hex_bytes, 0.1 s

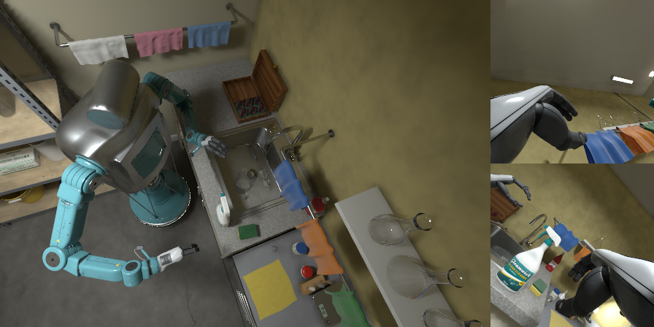R -71 1083 68, 60 77 22, 72 -64 27, 49, tips 15 15 124, 21 79 125, 4 79 125. L 51 999 483, 80 0 -60, -1 100 0, 34, tips 15 -22 125, 21 -71 125, 4 -72 125. Base. Camera 1278, 14 91 40, 99 -15 0

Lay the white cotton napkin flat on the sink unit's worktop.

8448557B072E7E181D7F68008008008008008008007F1800800800800800800800A56800800800800800800800800800800800800
